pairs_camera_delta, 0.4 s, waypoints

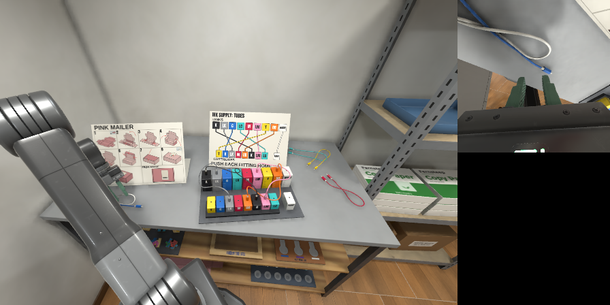R -453 182 749, 35 85 38, 74 -51 44, 28. Base. Head -38 39. Camera 681, 0 -78 -62

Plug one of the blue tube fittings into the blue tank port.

position x=-9 y=+1 z=+0 rotation rx=-11.1 ry=-13.5 rz=-30.4 | base forward=+0 left=+0 turn_left=+0.0
